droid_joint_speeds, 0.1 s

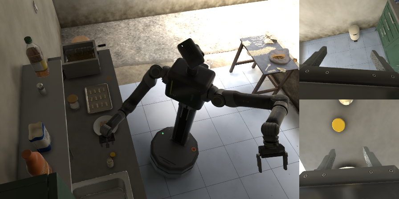R joints 35 22 71 18 -104 -45, 599 -354 89, 3 -5 -100, 72 -69 6, 69. L joints 19 116 94 -96 80 35, 458 625 585, 48 48 -73, 53 -82 -20, 110. Torso joints 894. Camera 1189 291 1779, -53 -28 -80, -50 87 3

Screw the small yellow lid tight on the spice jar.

[0.27, -0.33, -0.52, -0.14, 0.15, -0.34, 0.37, -0.01, 0.01, 0.00, 0.01, -0.01, 0.00, 0.00, 0.000]
